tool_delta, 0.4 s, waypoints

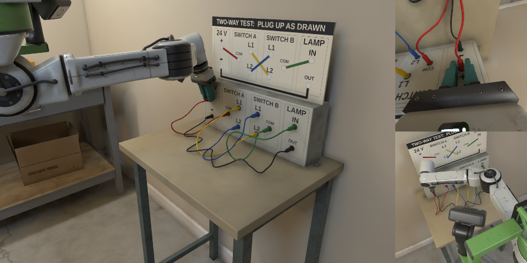R 39 363 1176, 26 94 20, -63 1 78, 20. Base. Camera 499, -1 40 92, 100 2 0

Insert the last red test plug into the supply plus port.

R503500493500499500505 B500500500
